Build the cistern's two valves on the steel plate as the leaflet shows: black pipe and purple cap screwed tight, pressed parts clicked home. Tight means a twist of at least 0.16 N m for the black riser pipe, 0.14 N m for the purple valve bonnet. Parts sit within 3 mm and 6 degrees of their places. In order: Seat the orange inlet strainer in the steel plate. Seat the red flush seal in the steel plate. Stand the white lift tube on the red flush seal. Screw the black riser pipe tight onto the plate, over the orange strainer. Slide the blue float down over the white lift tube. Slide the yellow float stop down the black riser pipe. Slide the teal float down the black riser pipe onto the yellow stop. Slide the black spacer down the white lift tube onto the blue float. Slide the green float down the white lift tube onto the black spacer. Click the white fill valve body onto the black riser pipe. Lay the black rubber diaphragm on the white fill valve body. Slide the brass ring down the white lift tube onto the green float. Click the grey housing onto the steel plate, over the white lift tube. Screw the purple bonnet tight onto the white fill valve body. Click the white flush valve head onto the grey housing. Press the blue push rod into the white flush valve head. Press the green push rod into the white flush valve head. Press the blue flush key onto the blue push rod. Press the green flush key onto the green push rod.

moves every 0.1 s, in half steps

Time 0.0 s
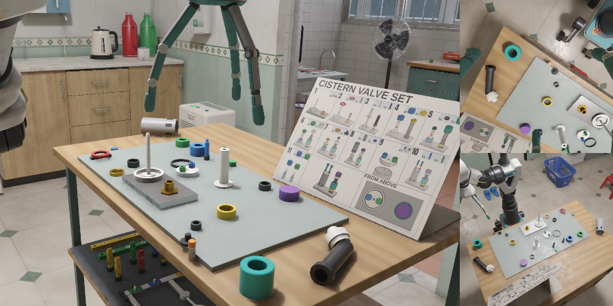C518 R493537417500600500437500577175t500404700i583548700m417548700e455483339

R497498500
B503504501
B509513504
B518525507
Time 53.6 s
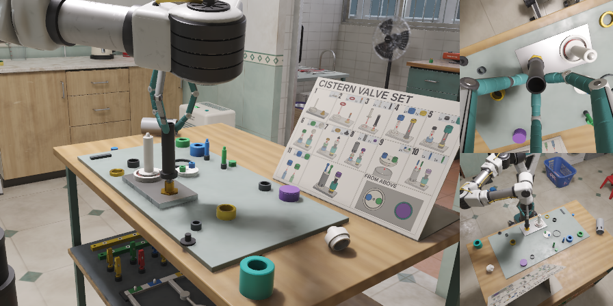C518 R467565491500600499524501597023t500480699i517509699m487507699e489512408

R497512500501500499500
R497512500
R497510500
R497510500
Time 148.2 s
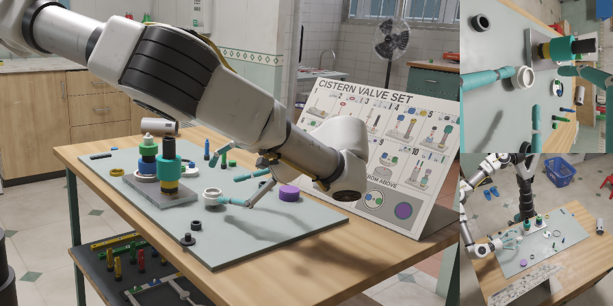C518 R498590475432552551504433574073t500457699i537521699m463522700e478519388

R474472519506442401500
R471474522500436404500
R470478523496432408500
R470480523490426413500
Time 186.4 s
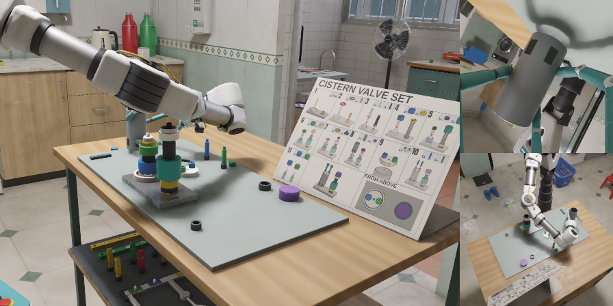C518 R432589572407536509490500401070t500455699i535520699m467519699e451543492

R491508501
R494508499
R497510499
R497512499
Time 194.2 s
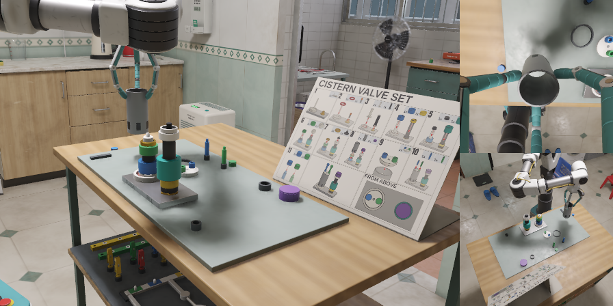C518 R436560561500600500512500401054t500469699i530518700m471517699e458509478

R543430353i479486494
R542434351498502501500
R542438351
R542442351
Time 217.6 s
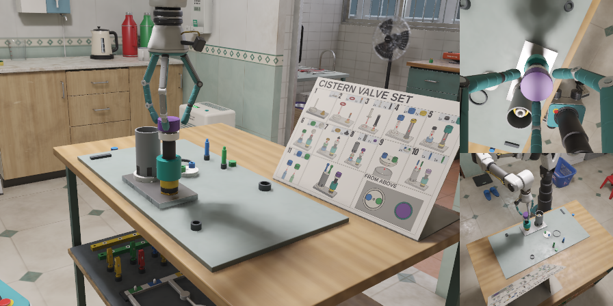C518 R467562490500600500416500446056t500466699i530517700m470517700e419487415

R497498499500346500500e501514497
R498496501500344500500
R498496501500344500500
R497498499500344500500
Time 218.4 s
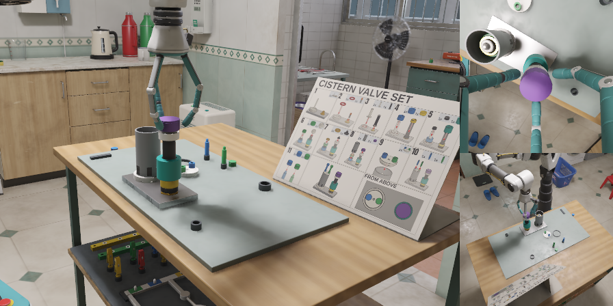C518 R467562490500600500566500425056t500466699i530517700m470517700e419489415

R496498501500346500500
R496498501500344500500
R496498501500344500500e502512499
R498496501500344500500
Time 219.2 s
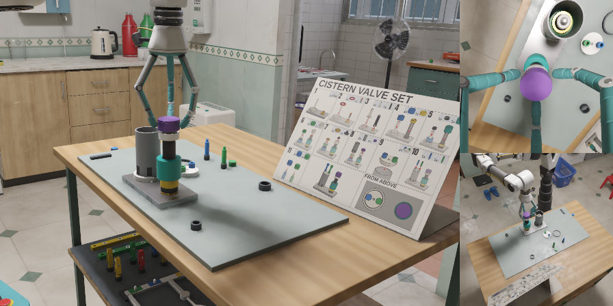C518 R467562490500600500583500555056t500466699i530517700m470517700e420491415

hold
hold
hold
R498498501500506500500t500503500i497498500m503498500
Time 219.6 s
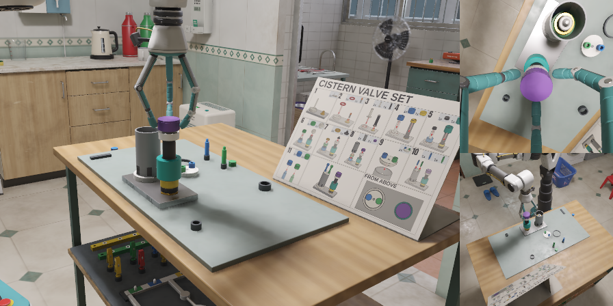C518 R467562490500600500582500557056t500466699i530517700m470517700e420491414

R498498501500514500500t500505500i495497500m505497500
R498498501500526500500t500505500i495497500m505497500
R496496501500540500500t500505500i495497500m505497500
R496498501500572500500t500500501i495497500m501500500e496498498
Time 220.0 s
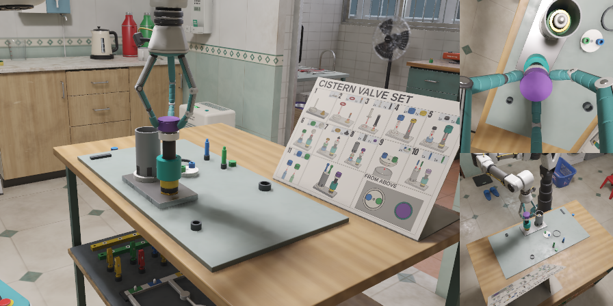C518 R467562490500600500588500547045t500471700i525514700m475515700e420491415

R496498501500608500500t500506498i491496497m509494497
R498498501500634500500t500518494i477488491m523485491e496498498
R498498501500646500500t500528490i465481485m536477484
R497496499499650498500t500530490i462480484m538476483e500500500
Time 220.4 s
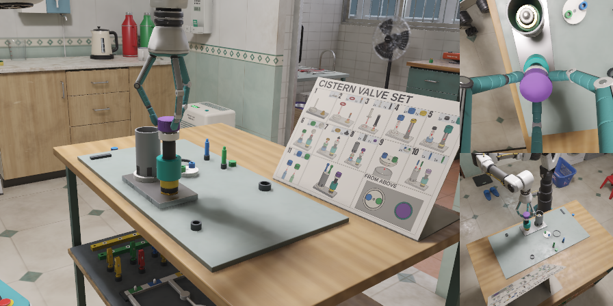C518 R467563490499600500599501484041t500473698i523513699m476515699e420490415

R497496499499652498500t500529490m538475483
R497496499499652498500
R497496499500652500500
R497496499500652500500e497492499
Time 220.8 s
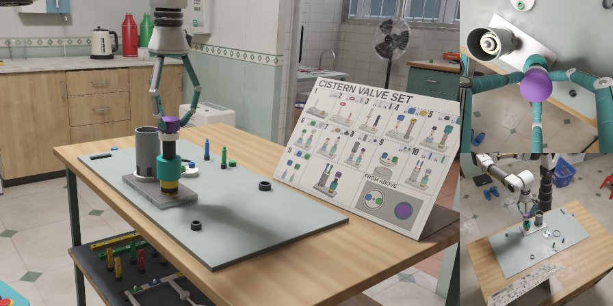C518 R467563490500600500553500415041t500474698i523513699m476515699e420489415

R497496499500652500500
R497496499499652498500
R497496499501652497500e497496499
R497496499501652497500t500528491m537474483
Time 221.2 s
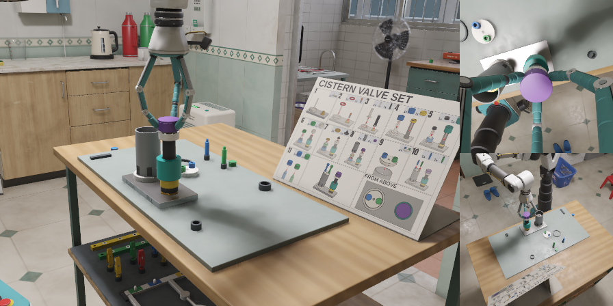C518 R467563490500600500472500404041t500474698i523513699m476515699e420488415

R497496499502652499500
R497496499500652500500
R497496502500652500500e497492499
R497496502500652500500
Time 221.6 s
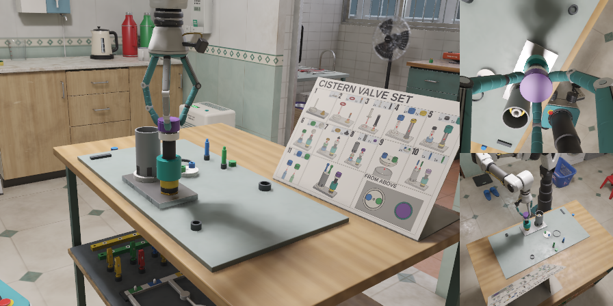C518 R467563490500600500409500458041t500474698i522513699m476515699e419486415

R497496502499650498500
R498496501500650500500i462481484m537473483e501496502
R498496501500652500500
R498496501500652500500
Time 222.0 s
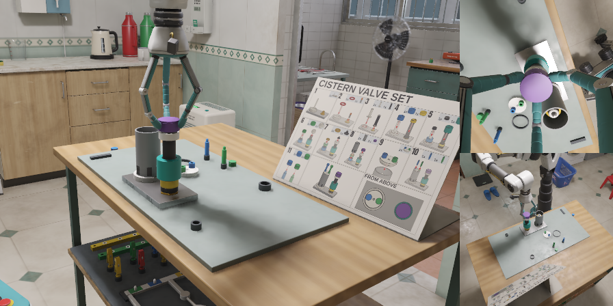C518 R467563490500600500408500539041t500474698i522514699m476515699e419485415

R498496501499652498500e498490501
R498496501499652498500
R498496501499652498500
R498496501500652500500e498492501
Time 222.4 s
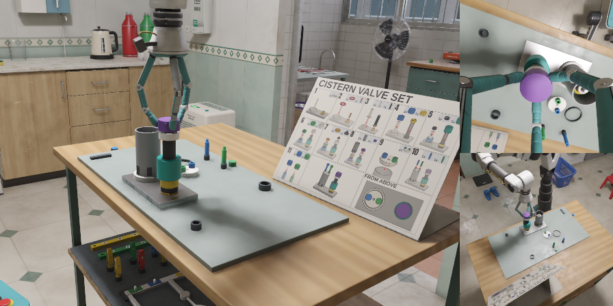C518 R467563490500600500468500595041t500474698i522514699m476514699e419483415

R498496501500644500500
R498496501500606500500
hold
hold
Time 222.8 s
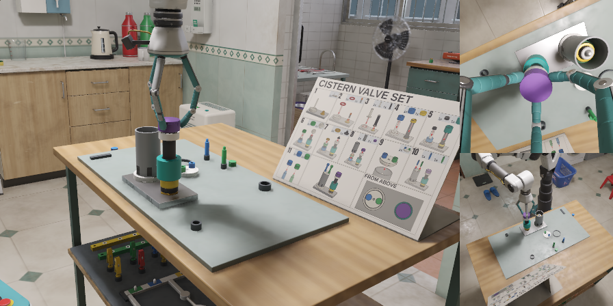C518 R467563490500600500532500595041t500474698i522514699m476514699e419482416

R499496498
hold
hold
R497496499500494500500t500514496i481490493m520486493
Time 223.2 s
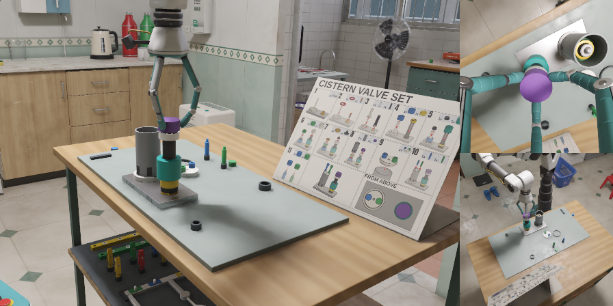C518 R467563490499600500534500594041t500474698i522514699m476514699e419482416

R497496499500482500500t500499500i500500501m500500501
R497496499500442500500i501500500m499500500
R497496499500400500500t500499500i501501500m499501500e498510494
R497498499502366499500t500499500i501500499m499501499
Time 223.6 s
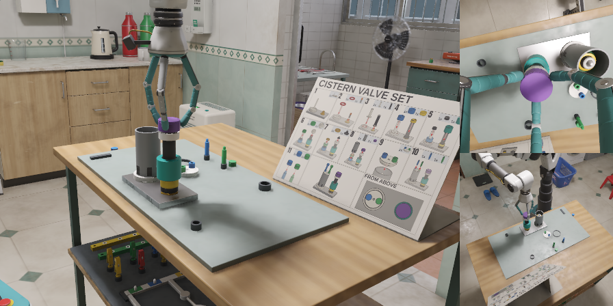C518 R467563490500600500501500600046t500471698i524516700m473515700e419482416

R498498501502350499500t500498500i502500500m499501500e502520496
R498498501502346499500t500495501i505502500m497502500
R498498501500346500500i505502500
R498498501500346500500
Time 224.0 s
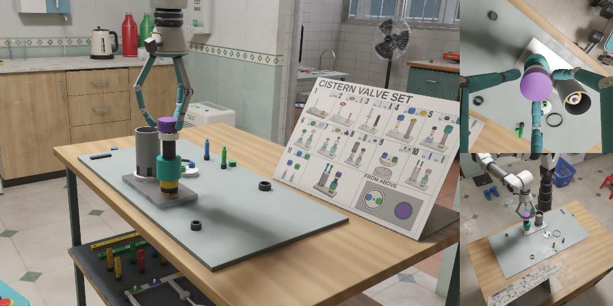C518 R467563490499600501425499567055t500466699i529517699m471517700e419484415

R497498499500344500500e502512499
R497496499502344499500
R497496499502344499500
R498496501502346499500e501512497
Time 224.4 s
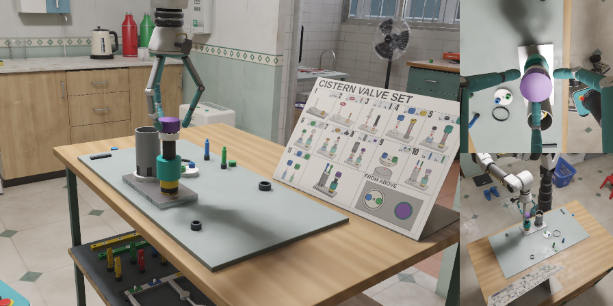C518 R467563490499600501401499486056t500466699i530517699m470517700e419486415

R497498502502346499500
R497498502502346499500
R496498501500344500500e501510497
R496496501500344500500
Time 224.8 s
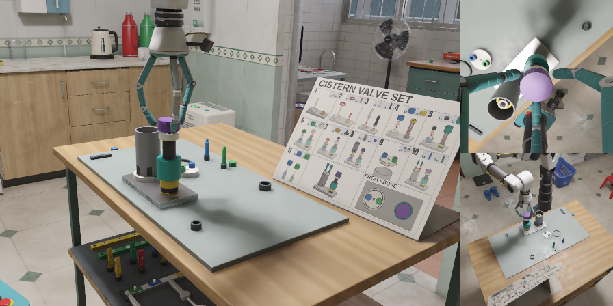C518 R467563490499600500446500416056t500466699i530517699m470517700e419487415

R497496499500344500500e502512499
R498496501502346499500
R497498499502346499500
R497498499500346500500e502510499
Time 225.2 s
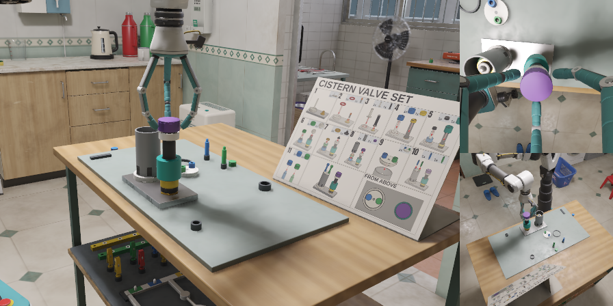C518 R467563490499600500529500404056t500466699i530517699m470517700e420489415

R497498499500346500500
R498496501500344500500
R497498499500344500500e503512501
R496496501500344500500
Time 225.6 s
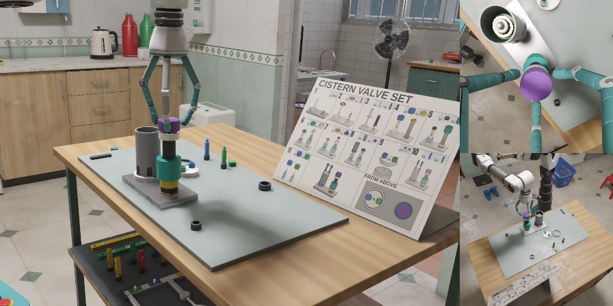C518 R467563490500600499592500460056t500466699i530517699m470517700e420490415

R497498502500346500500
R497498502500346500500
R498498501500354500500e499506498
R497496499500392500500
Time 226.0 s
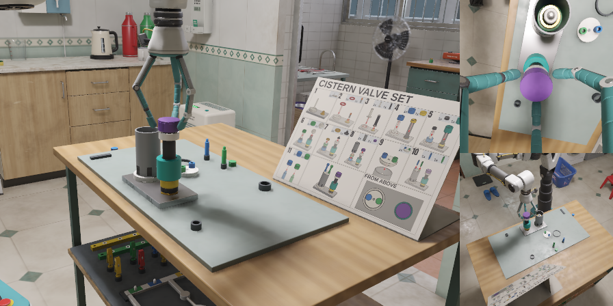C518 R467563490500600499591500542056t500466699i530517699m470517700e420491415

R497496499
hold
R496498501500494500500
hold
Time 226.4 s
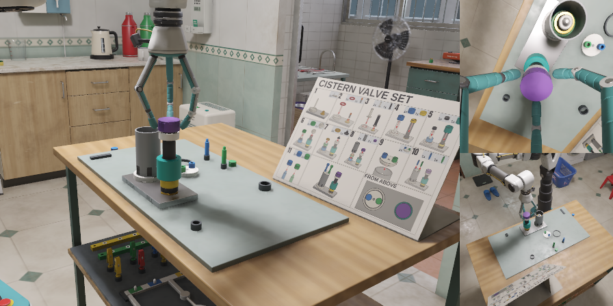C518 R467563490500600499582500557056t500466699i530517699m470517700e420491415

R497498499
hold
R498498501500504500500t500505500i496498500m505497500
R498498501500508500500
R497498502500518500500t500505500i496497500m505497500
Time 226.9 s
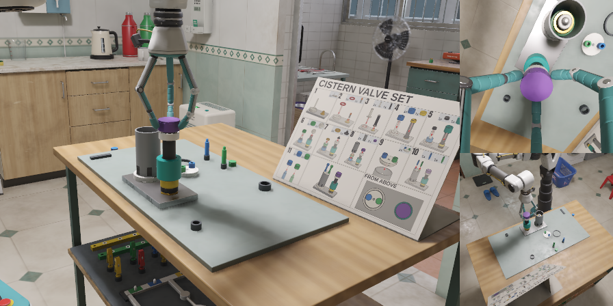C518 R467563490500600499584500555047t500470699i526516699m475515700e420491415

R496496501500528500500t500505500i496497500m505497500
R496498501500556500500t500499500i496498500m501499500
R497498502500592500500t500505499i494497499m507495498e500500500
R498498501500624500500t500517495i480489493m522487492
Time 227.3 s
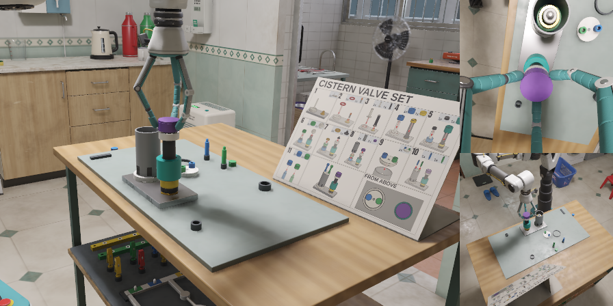C518 R467563490500600499597500523044t500472699i525514699m476515700e420491415

R498498501500642500500t500528491i466481486m535479485
R498498501499648498500t500530490i462479484m539477483e499498498
R498496501499650498500t500529490i462480484
R498496501499650498500
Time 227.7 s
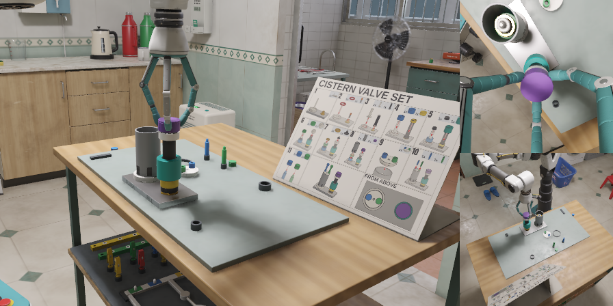C518 R467563490499600499583500445041t500474698i524513699m477514699e420491415

R500496500500652500500
R500496500502652499500i462481484e494492499
R499496498502652499500
R499496498499652498500e495498496
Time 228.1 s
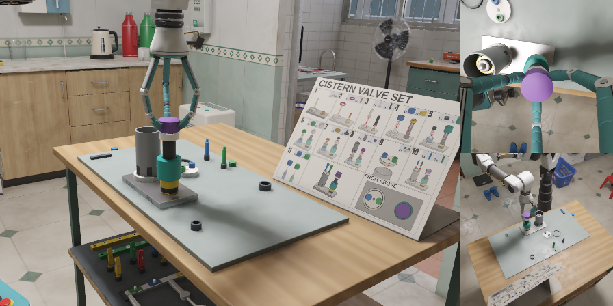C518 R467563490499600500514500401041t500474698i524513699m477514699e420489415

R499496498500652500500
R497496499500652500500
R497496499500652500500e496492498
R497496499499652498500
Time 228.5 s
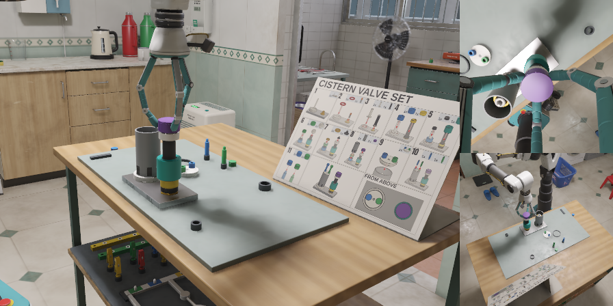C518 R467563490499600500435500424041t500474698i524513699m477514699e419488415

R497496499499652498500
R497496499499650498500e497494499
R497496499499650498500
R497496499500650500500
